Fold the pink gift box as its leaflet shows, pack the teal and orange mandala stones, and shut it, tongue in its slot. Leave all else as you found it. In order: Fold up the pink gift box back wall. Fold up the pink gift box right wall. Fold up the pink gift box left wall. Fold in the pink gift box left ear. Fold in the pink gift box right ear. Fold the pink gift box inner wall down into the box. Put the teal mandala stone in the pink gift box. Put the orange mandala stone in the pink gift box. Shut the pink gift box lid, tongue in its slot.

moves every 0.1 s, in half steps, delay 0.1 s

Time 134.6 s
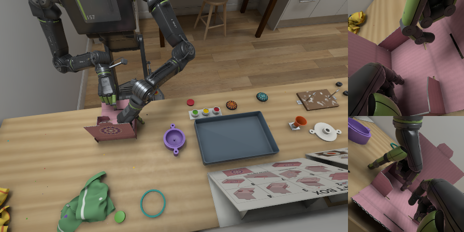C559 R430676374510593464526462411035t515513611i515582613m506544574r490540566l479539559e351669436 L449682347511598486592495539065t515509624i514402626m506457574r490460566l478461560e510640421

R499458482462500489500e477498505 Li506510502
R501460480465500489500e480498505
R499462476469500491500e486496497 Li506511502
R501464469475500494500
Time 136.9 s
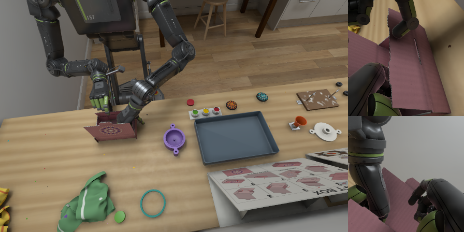C559 R432660352519572434520431430036t515512612i515582613m506544574r490540566l479539559e348665426 L449682347511598486592495539064t515509624i515402625m506457574r490460566l478461560e510640421

hold
R500498508
R496496525503500500500
R496498537508500503500
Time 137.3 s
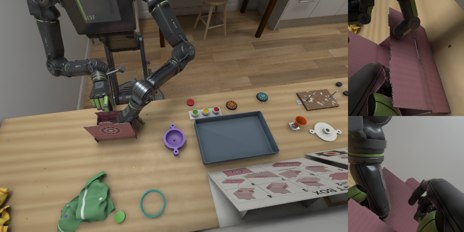C559 R432660353519572434520431430036t515512612i515582613m506544574r490540566l479539559e348665427 L449682347511598486592495539064t515509624i515402625m506457574r490460566l478461560e510640421

R496502540513500505500
R497504541517500506500
R498506538522500506500
R498506535525500506500t499501500
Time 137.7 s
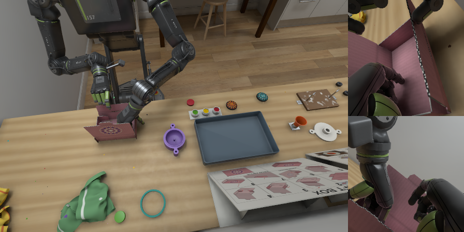C559 R431661360517577439521437426036t515512612i515582613m506544574r490540566l479539559e349667430 L449682347511598486592495539064t515509624i515402625m506457574r490460566l478461560e510640421

R498500535528500506500e523502492
R496502542525502506500e524504499
R493512551520506506500e518508519
R493522559514508506500t501500500e512512536
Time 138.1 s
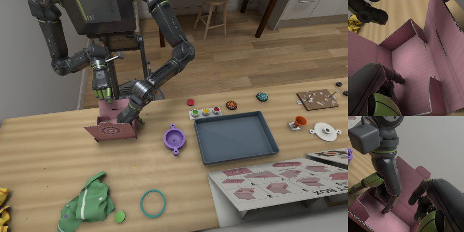C559 R430662370512589456524454414036t515512612i515582613m506544574r490540566l479539559e353667430 L449682347511598486592495539064t515509624i515402625m506457574r490460566l478461560e510640421

R491526561511510503500e507512543 Li504511503
R493522548507508502500
R498510524
hold
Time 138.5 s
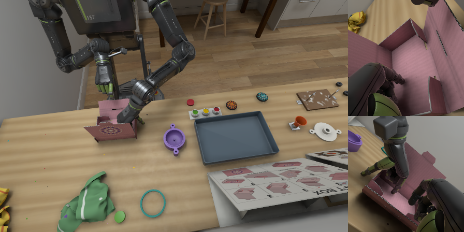C559 R428667382508593463519462409036t515512612i515582613m506544574r490540566l479539559e354670438 L449682347511598486592495539064t515509624i515402626m506457574r490460566l478461560e510640421

Li505510502
hold
Rt500499501i500501502 Li505509502
Rt501495506i499506507
Rt502488511i499514511
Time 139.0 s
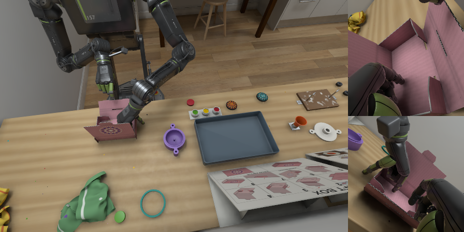C559 R428668383507593463519463409036t515512612i515583613m506544574r490540566l479539559e355670439 L449682347511598486592495539064t515509624i515402626m506457574r490460566l478461560e510640421

Rt500481510i500519508
Rt498482505i501515503
Rt499488500i501508500
Rt499495499
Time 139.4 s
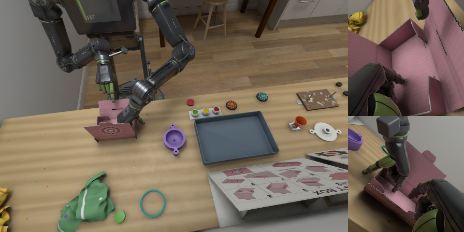C559 R428668383507593463519463409066t516493624i515603624m506544574r490540566l479539559e355670439 L449682347511598486592495539065t515509624i515402626m506457574r490460566l478461560e510640421

Li505510502
Rt500499500
R499498501t500513502i500488502
R497498506t500517502
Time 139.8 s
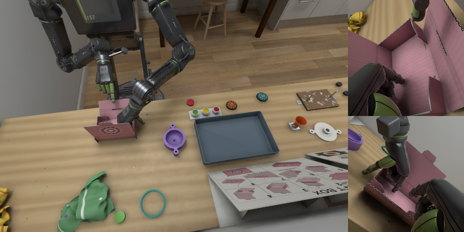C559 R428668383507593463519463409072t515488623i515605624m506544574r490540566l479539559e355670439 L449682347511598486592495539065t515509624i515402626m506457574r490460566l478461560e510640421

R497496508i500485501 Li505511502
R497496508t500509500i500489500
R497496508500502500500t500509500i500489500
R495496510t500511500i500489500
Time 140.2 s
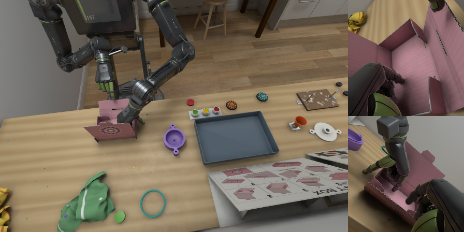C559 R428667385507593463519463409044t515506625i515587626m506544574r490540566l479539559e354670439 L449682347511598486592495539065t515509624i515402626m506457574r490460566l478461560e510640421

R497494511t500509500i500489500
R498494510t500509500i500494500
R498494510t500507500i500495500
R497496508t500503499i500492499
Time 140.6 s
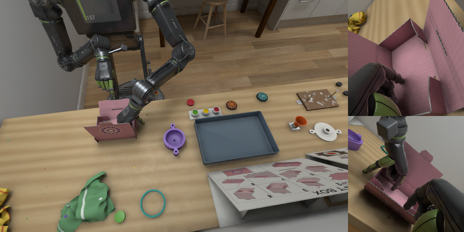C559 R427666386507593463518462409028t515516625i515576626m506544574r490540566l479539559e355670441 L449682347511598486592495539065t515509624i515402626m506457574r490460566l478461560e510640421

R495496510500502500500i500498500
R495496510t500501500i500499500
R498498510
R497502508
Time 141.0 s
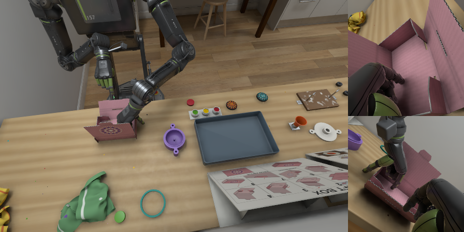C559 R427665389507593463518462409023t515520624i515572626m506543574r490540566l479539559e355670442 L449682347511598486592495539065t515509624i515402626m506457574r490460566l478461560e510640421

R497506508t500501500
R497510506
R498514504
R500516503
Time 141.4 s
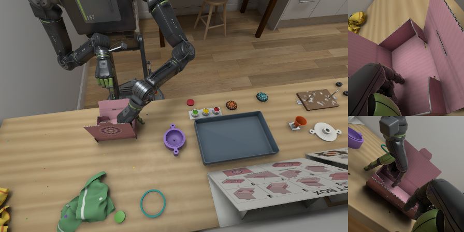C559 R426667390507593463518462409022t515521625i515572626m506543574r490540566l479539559e354671444 L449682347511598486592495539065t515509624i515402626m506457574r490460566l478461560e510640421

R500518500
R499518499
R499518499e490498498
R499518499e490498498
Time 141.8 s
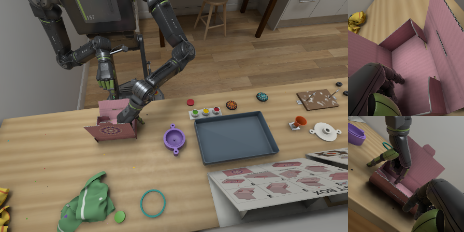C559 R426671390507593463518463409022t515521625i515572626m506543574r490540566l479539559e352670445 L449682347511598486592495539064t515509624i515402626m506457574r490460566l478461560e510640421

R499518499e492498500
R500518500
R500518500
R499518499
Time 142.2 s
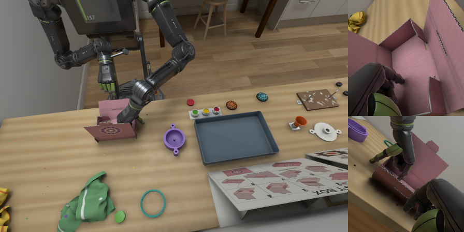C559 R426675390507593463518462409021t515521625i515572626m506543574r490540566l479539559e349670445 L449682347511598486592495539064t515509624i515402626m506457574r490460566l478461560e510640421

R499516499
R500508500
hold
hold
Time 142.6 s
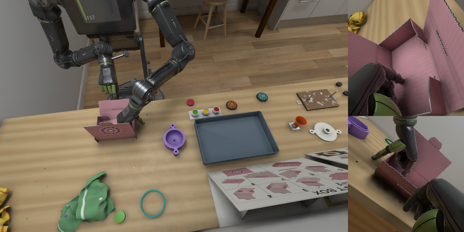C559 R426678390507593463518462409021t515521625i515572626m506543574r490540566l479539559e348670446 L449682347511598486592495539064t515509624i515402626m506457574r490460566l478461560e510640421

R499496484
R499492470
R501482466
R504474469
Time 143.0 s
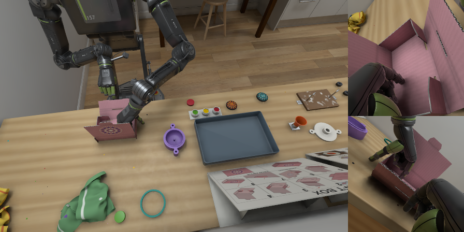C559 R426677386507593463518463409021t515521625i515572626m506543574r490540566l479539559e348670444 L449682347511598486592495539064t515509624i515402626m506457574r490460566l478461560e510640421

R504472466
R504474463
R504476460e517494465
R504480460e514492465
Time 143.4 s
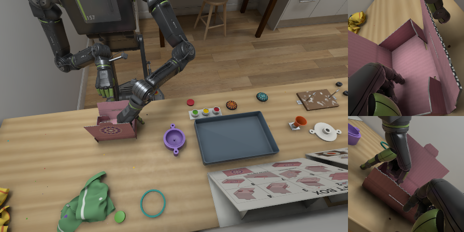C559 R427671379507593463518463409021t515521625i515572626m506543574r490540566l479539559e352670439 L449682347511598486592495539064t515509624i515402626m506457574r490460566l478461560e510640421

R504482460e512492469
R502484462i499501500e511492473
R504488466499500499500e508494476
R504490469496502498500
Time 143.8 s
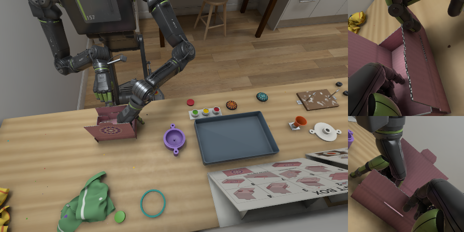C559 R428668370507593463518463409021t515521625i515572625m506543574r490540566l479539559e355668432 L449682347511598486592495539064t515509624i516402626m506457574r490460566l478461560e510640421

R504494472494500500500 Li504510502
R501496472493500498500
R499500476493500498500
R501504480493500498500
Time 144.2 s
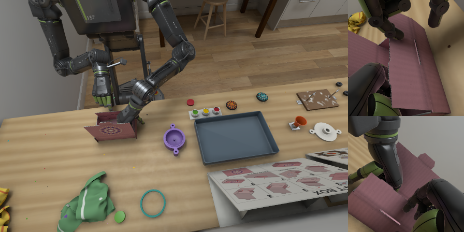C559 R429667364508591459517459411020t515522625i515569625m506543574r490540566l479539559e355667429 L449682347511598486592495539064t515509624i515402626m506457574r490460566l478461560e510640421

R501508480493500498500i499506501
R501512477i499510501
R501518477i499514502
R501522477501502501500i498517503 Lt502500500
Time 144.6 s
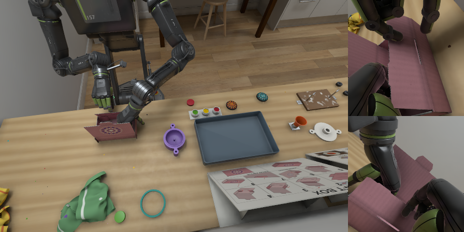C559 R429667361509589455517454413016t515522625i516561623m506543574r490540566l479539559e354667428 L449682347511599487592495539064t513508624i515403626m506457574r490460566l478461560e510640421

R500520483i498520504
Ri498522504 Lt503501500
R499516490i498525504 Lt504501500l501500500
Ri498526503
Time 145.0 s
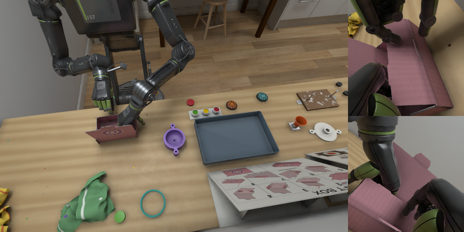C559 R429668360509589455516454413017t515522625i516564624m506544574r490540566l479539559e354667428 L450682347511599488592495538065t513509624i516403626m506457574r490460566l479461559e510639420

Ri498519500
Lt499499500
Ri500501500 Ll500500501
Ri500495501 Lt498500500
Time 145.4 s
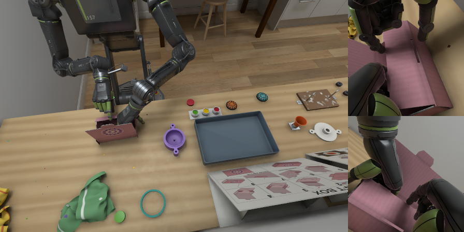C559 R429670359508589456516455412030t515521625i513589626m506544574r490540566l479539559e355667427 L449682347511598486592495539063t516509624i515404626m506457574r490460566l479461559e510640421

Ri501491501
Ri501488500 Ll499500500
Ri501486499
Ri501485499
Ri501484499 Lt499499500
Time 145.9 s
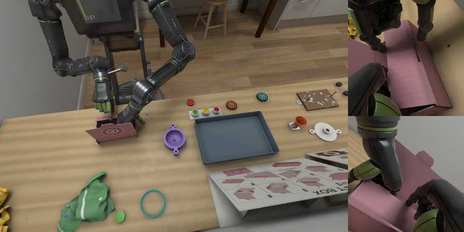C559 R429670358508589455516455412027t515521625i514584626m506544574r490540566l479539559e355667427 L449682347511598486592495539064t515510624i515404626m506457574r490460566l479461560e510640421

Ri501490499
Ri500498500 Lt500499500
Ri500502500 Lt501500500
R497484500501494501500 L503520503507508493500
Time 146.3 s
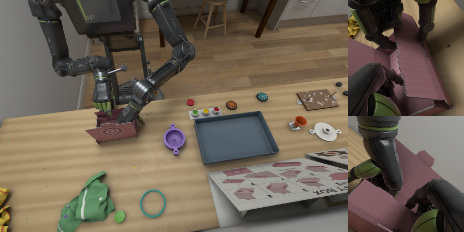C559 R429670359508589456516455412020t515521625i515569625m506544574r490540566l479539559e355667427 L449682347511598486592495539063t514508624i515404626m506457574r490460566l478461560e510640421

R494468503503490500500i500502500 L504520496507514493500
R491460508506488500500e488488478 L504520496509518492500l501500500
R490464518507490502500e488490481 L506520497509518492500
R489476538506494500500 L506520497509518492500
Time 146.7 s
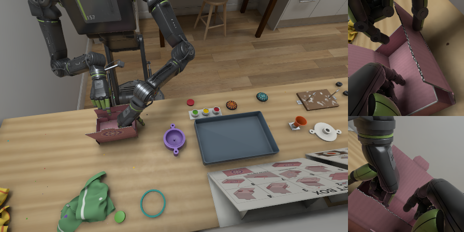C559 R429665360510590458522457412022t515521625i515572625m506544574r490540566l479539559e353665425 L449682346510599486595495532063t515509624i516405626m506457574r490460566l479461559e509639419

R487490559506498500500 L506520497507518493500
R485500569506500503500 L504520499507512493500l499499501
R485504566506500503500
R489516555
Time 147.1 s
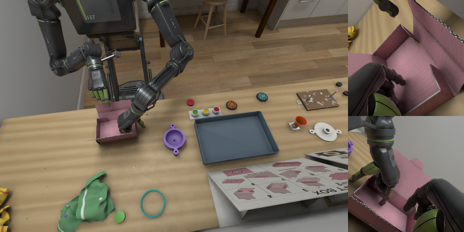C559 R426662371510592462525461411022t515521625i515572625m506544574r490540566l479539559e351666428 L450682344508599486598495521063t515509624i516405626m506457574r491460566l480461559e508637417

R490532542503500500500e474506533
R492544529
R495546521
R497532511 Ll499499502
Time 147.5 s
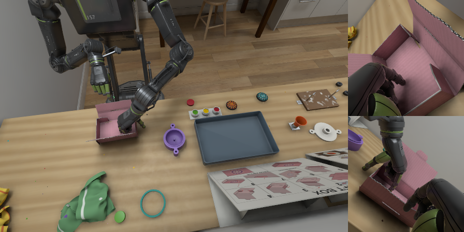C559 R424668381510593464525463411022t515521625i515572625m506544574r490540566l479539559e346668436 L450682344508599486598495521063t515509624i516405626m506457574r491460566l479461559e507637417

hold
Li503508502
hold
Ll499500501
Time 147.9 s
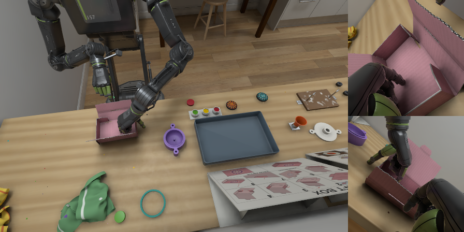C559 R423672383510593464525463411022t515521625i515572625m506544574r490540566l479539559e344668439 L450682344508599486598495521063t515509624i516405626m506457574r491460566l479461560e507637417

Li503507501
R500500497
R500498494 Li503506501
L504520504506502492500
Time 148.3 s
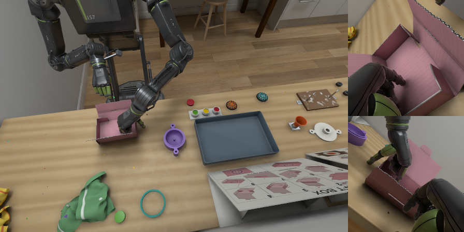C559 R423672383510593464525463411022t515521625i515572625m506544574r490540566l479539559e344668439 L450682344508599486598495521063t515509624i516405627m506457574r490460566l479461560e507637417

hold
hold
R503500483
R507498466500498500500
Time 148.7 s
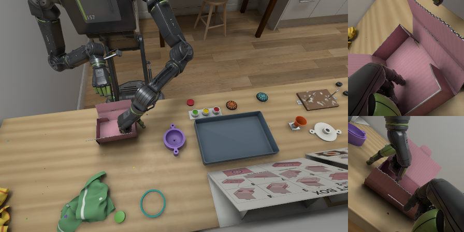C559 R423671382510593464525463411022t515521625i515572625m506544574r490540566l479539559e344668438 L450682344508599486598495521063t515509624i516405626m506457574r490460566l479461560e507637417

R508492456
R508488456
R507486458 Ll499500500
R507486461e511492468 Li503507501
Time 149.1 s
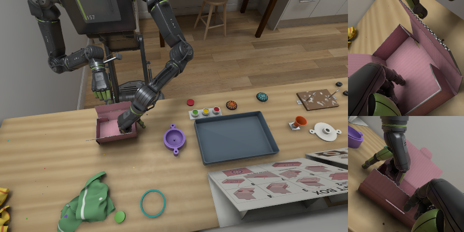C559 R425670375510593464526463411022t515521625i515572625m506544574r490540566l479539559e347667433 L450682344508599486598495520063t515509624i516405626m506457574r490460566l479461560e507637417

R507488463497500500500 Li502507501
R507490466496500498500
R505494470496500498500
R504496472494500497500
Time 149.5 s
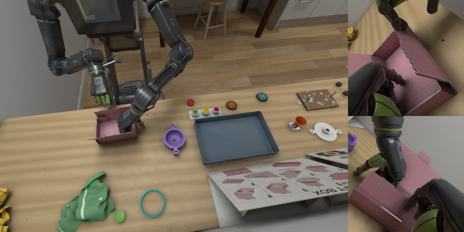C559 R427668367510592463526461411022t515521625i515572625m506544574r490540566l479539559e349666427 L450682344508599486598495520063t515509624i515405626m506457574r490460566l478461560e507637417

R504500475493500498500 Ll500500501
R503504477493500498500i499501501
R503506480493500498500 Li503507502
R502508482i499502501
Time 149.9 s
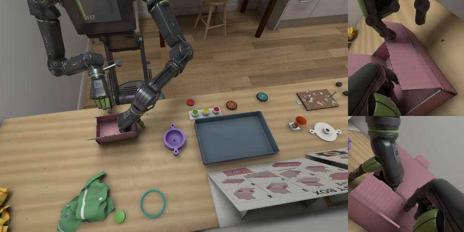C559 R428668362512590459525457413021t515521625i515571625m506544574r490540566l479539559e349665426 L450682344508599486598495520063t515509624i515405626m506457574r490460566l478461560e507637417

R502512482
R502512482499500499500
R502508487i499503500 Li503506501
R500504494i500504500 Li503505501
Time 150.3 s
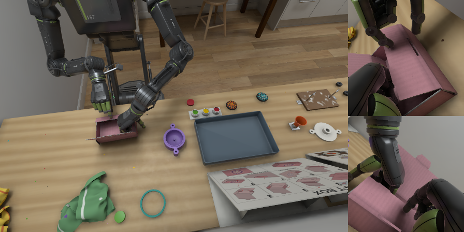C559 R429669358512589457525455414021t515521625i515571626m506544574r490540566l479539559e349665426 L450682344508599486598495520063t515509624i515405627m506457574r490460566l478461560e507637417

hold
Li503504501l500499500
R500502497
R502508493503500500500
R502514487506500503500 Li503503500l501500500
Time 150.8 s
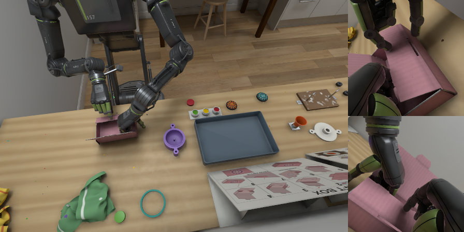C559 R429670357513589456525454414022t515521625i515572626m506544574r490540566l479539559e349665426 L450682344508599486598495520063t515509624i515405627m506457574r490460566l479461560e507637417

R503516486508500503500
R502516487510500502500i499502500
R502516490507500502500 Li504503501l499500500
R500518492507500502500e502496490
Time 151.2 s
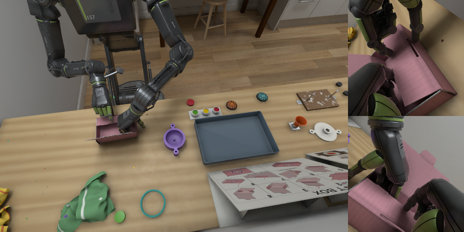C559 R429673355511591461525459412022t515521625i515573626m506544574r490540566l479539559e350665424 L449682344508599486598495520063t515509624i515405626m506457574r491460566l480461559e507637417

R500518494507500502500e500496492 Li504505502
R499520496506500503500
R500520497506500503500i500499500 Li504506502
R500518500506500503500t500503499 Ll499500501
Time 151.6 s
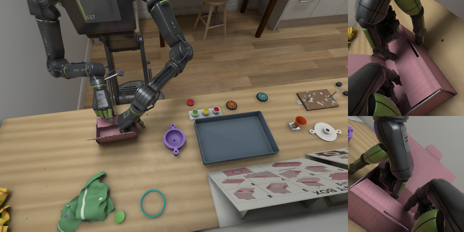C559 R429676355510593465526463411025t515519625i514575625m506544574r490540566l479539559e351664423 L450682344508599486598495520063t515509624i515405626m506457574r491460566l479461559e507637417

R500512500
Ri500498499 Li504505501
R499504499501500499500t500504499i501495499 Li504504501
Rt501507499i502491499m500500498r500501498l500500498 Ll500501501
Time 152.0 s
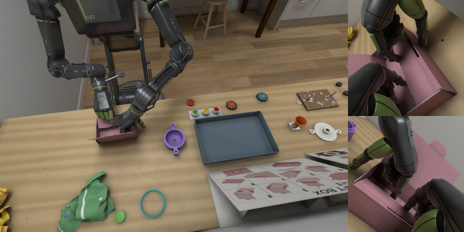C559 R429678355509594467526466410023t515521624i514574625m506544574r490540566l479539559e351664423 L450682344508599486598495520063t515509624i515405627m506457574r490460566l479461560e507637417

Ri501492499m500500497r500500497 Li504503501
Rm500500497l500500497
R501506499504502502500t500507499m500500498r500500498 Ll499500500
R501508499508502503500 Li504502500
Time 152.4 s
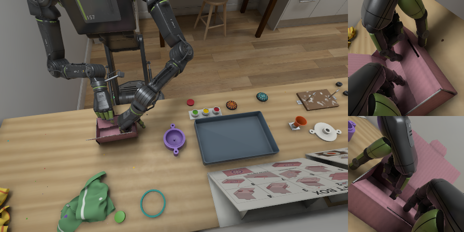C559 R429678355510594467526466410021t515521624i515572625m506544571r490540563l478539557e351664423 L450682344508599486598495520063t515509624i515405627m506457574r491460566l479462560e507637417

R500510500513502505500l501500500 Ll499500499
R500512500515502505500t502506500 Li504501500
R500512500515502505500 Li504502501
R501512501514502503500 Li504503501l499500500
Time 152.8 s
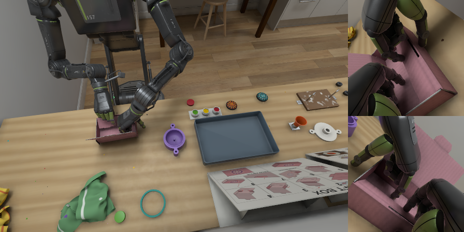C559 R429679356507596473526472407019t514524623i515571625m506544570r490540562l479539556e353664421 L450682344508599486598495520063t515509624i515404626m506457574r490460566l478461560e507637417

R501512501514502503500
R501512501514502503500 L503520506i504504501l499500500
R501512501515502505500 Ll499500500
R501512501515502505500t500502499 Li504505501
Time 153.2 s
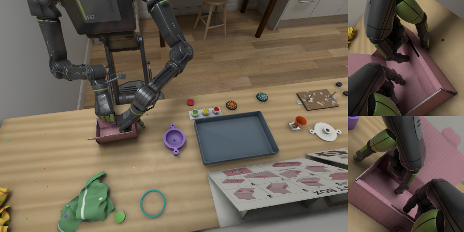C559 R429681356504599484524484404015t516526624i515569624m506543570r491540562l479539556e356663419 L450682344508599486598495520063t515509624i516404626m506457574r490460566l478461559e507637417

R500508503511500503500t500504499i501495500 Ll499500500
Li503506502
R500504503 Li503507502
Rt500503500i500495499 L503520506i503507502
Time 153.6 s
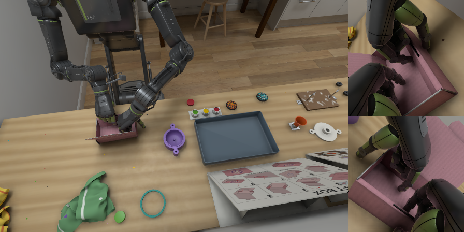C559 R429682357502600491524491403013t516528623i516568625m506544570r491540562l479539556e358662418 L450682344508599486598495520063t515509624i516405626m506457574r490460566l477462559e507637417

Ll499500501
hold
Rt500504499i500495499
R500504503496500498500 Li503505501
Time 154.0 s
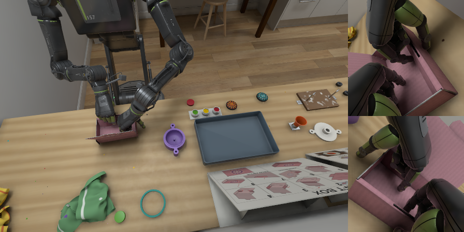C559 R429682357502600491524491403012t516528624i515567624m506544570r491540562l479539556e358662418 L450682344508599486598495520063t515509624i516405627m506457574r490460566l477462560e507637417

R498504504486500497500
R498502507476500495500t501505499i501494499 Li502504500
R498502507472500494500t501506499i501493499
R498502507472500494500t501508498i502491498e472510526 Li502503501l499500501
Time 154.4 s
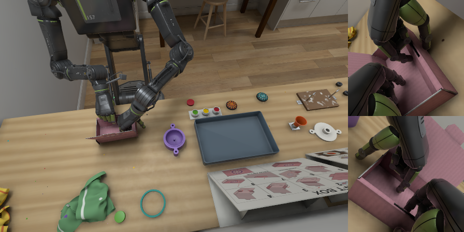C559 R429682357504598482524481405012t515528623i515567625m506544570r491540562l479539556e356664421 L450682344508599486598495520063t515509624i516405627m506457574r490460566l476462560e507637417

R498502507472500494500t501509498i501490498m500500499r499501499l500501499 Li502504501
R497502506477500497500t501511498i501490498
R500502503487500498500t501512497i501489497 Li503505501
Rt501513497i502488497r500500499
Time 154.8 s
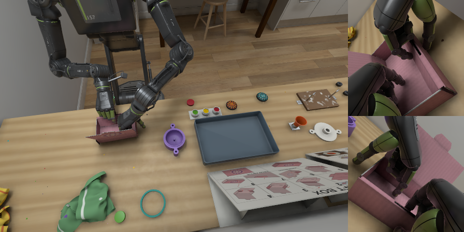C559 R429681357507594465523465409011t516529623i515565625m506544569r490541562l479540556e351666426 L450682344508599486598495520063t515509624i515404626m506457574r490460566l476462560e507637417

Rt501514496i502486496
R500500497t502515496m500500499l500500499
Rt502516496i502488496r500500499 Li503506501
Rt502517495i502488496
